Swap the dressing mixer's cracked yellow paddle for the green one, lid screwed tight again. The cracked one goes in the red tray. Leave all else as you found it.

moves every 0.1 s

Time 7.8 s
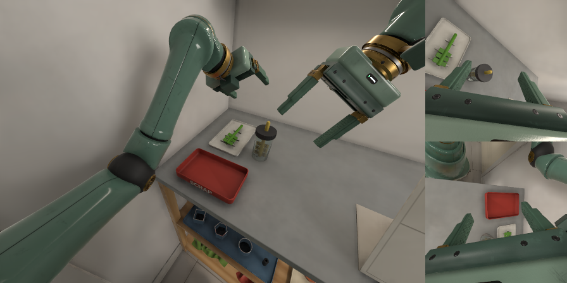C540 R547545314441580492421444525092e627519266 L532546363565559548576446463090e463568304

hold
hold
hold
hold
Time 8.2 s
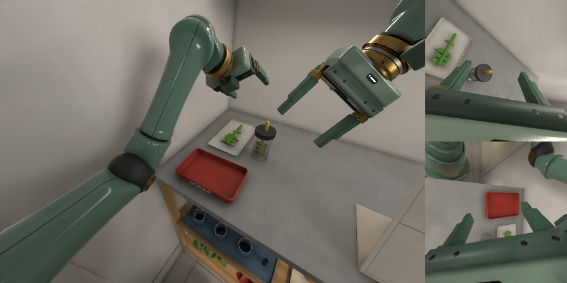C540 R547545314440580492421444525092e627520266 L532546363565559548576446464090e462568304

hold
R500498500495506501500 L503504496505502501500
R500498501490513502500 L506510493511505501500
R502501505487521501500 L510522491518508502500
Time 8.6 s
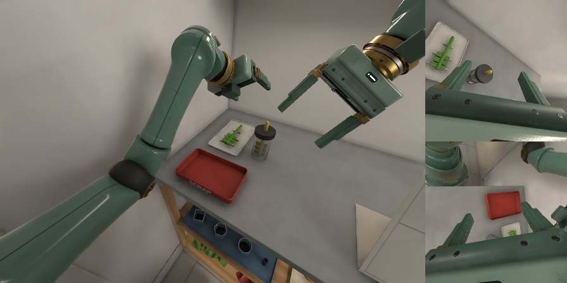C540 R547545315438578493426446540092e627520266 L534549361567554551574452454090e461572303

R503505509484527499500 L513532489523510504500
R503509511483531497500 L513539486525509505500
R503511513483532496500 L509541485524505506500e487544473
R504511513484533496500 L505542481520500506500e490542470
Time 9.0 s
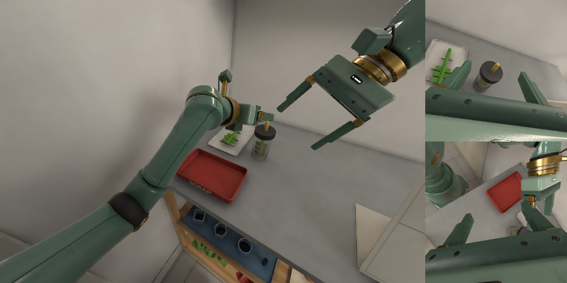C540 R548549321440580501453464581092e627520265 L539566355568540561572478434090e457590294

R504511514484533497500 L502541478516495506500e492538468
R504513518484532496500 L499540476513491505500e494535466
R503515524484531493500 L496538477511489505500e497531465
R502518532484530488500 L496531481508491504500e498524470
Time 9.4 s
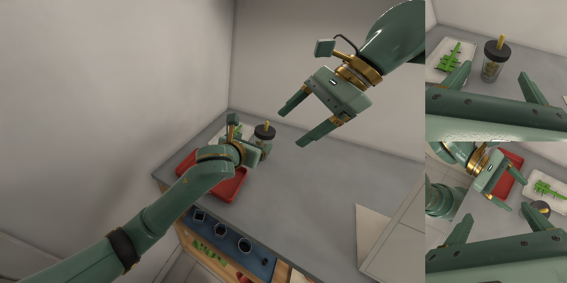C540 R550554328447585507490485598092e624518268 L538581347558533574580495440090e454605280

R501520539485529484500 L497523486506493503500
R501522544486528481500 L498513493503496502500
R501522546487528480500
R502522546489529480500
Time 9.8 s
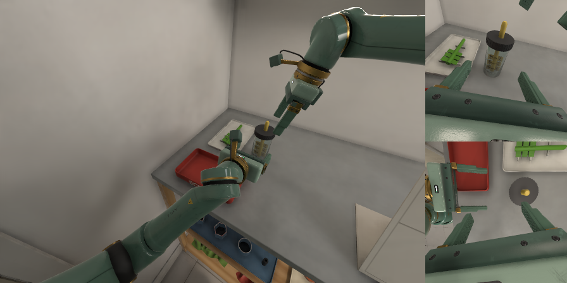C540 R550564349478597504536505593092e604512283 L538588343552531580584500445090e454609273

R502522544492528480500
R501519535495522483500 L500499499
R500514524498515488500
R501507512500508494500
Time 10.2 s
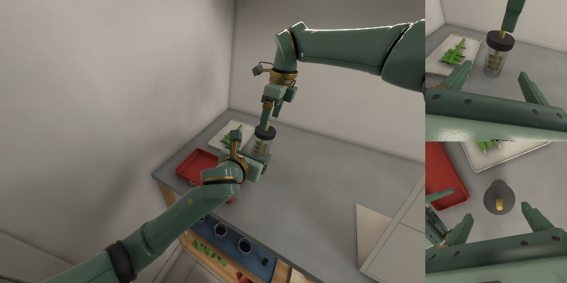C540 R551571361498600500561501579092e580516294 L538587343552531580584500445090e454609273

R501502504500503498500
hold
hold
hold
hold
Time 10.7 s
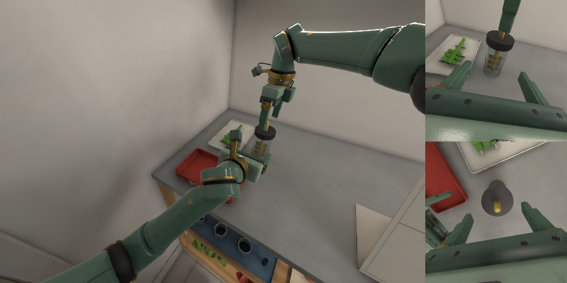C540 R551572363500600500563500577092e578517295 L538587343552531579584500445090e454609274

R499499499
R499499500
R499499500
hold
hold
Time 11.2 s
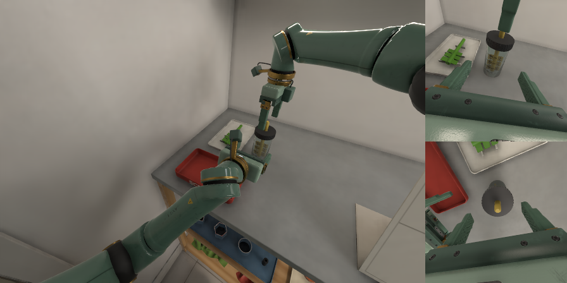C540 R550572363500600500563500577092e578517295 L538587343552531579584500445090e454609274

R500503500 L504505506
R500506500 L509512513
R500510500 L515519521
R500513500 L518522525
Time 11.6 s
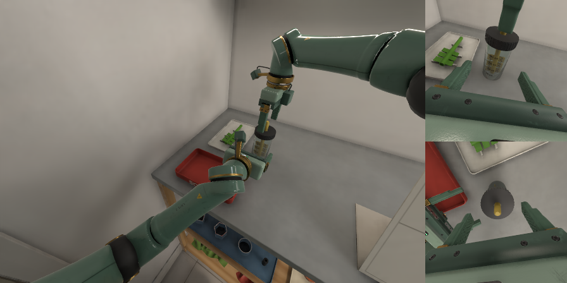C540 R550575363500600500563500577092e578518296 L542594350552531580584500445090e455608276

R500515501 L519521526
R500516501 L518517526
R500515501 L517512524
R500514500 L515508521
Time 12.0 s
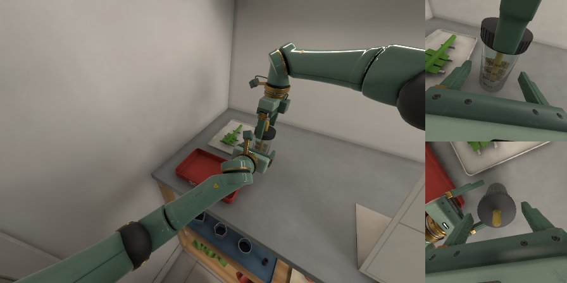C540 R551582363500600500563500577092e578522297 L549600360552531580584500445090e460603281

R500511500501500499500 L512505517
R500508500 L508503512
L504501506
hold
